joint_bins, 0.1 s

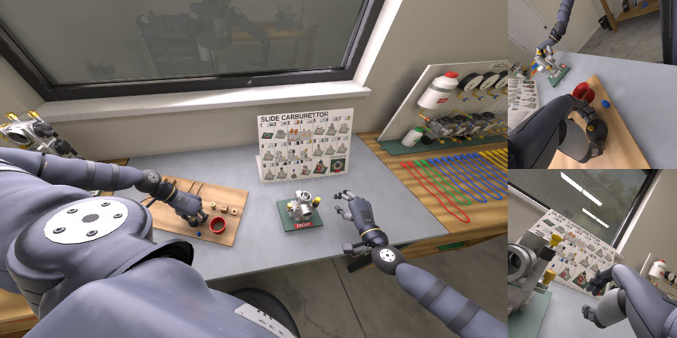R joints 47 43 -85 99 -61 -25 129, 566 -48 73, 50 51 -70, 63 34 70, 23, tips 15 28 124, 24 66 125, 6 66 126, -10 40 66, -21 39 60. L joints 64 105 -113 119 126 -31 -95, 236 385 25, 0 0 -100, -36 93 0, 38, tips 15 -19 124, 24 -72 125, 7 -72 125, -10 -40 61, -21 -40 55. Torso joints 721. Base. Head 32 48. Camera 117 42 631, 56 36 -74, 54 -84 0

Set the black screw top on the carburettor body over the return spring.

128 128 128 128 128 128 128 61 128 128 128 128 128 128 128 128 128 128 128 128 128 128 128 127 132 133 132 125 124 132 63 128 128 128 128 128 128 128 128 128 128 128 127 128 128 127 128 128 128 128 128 128
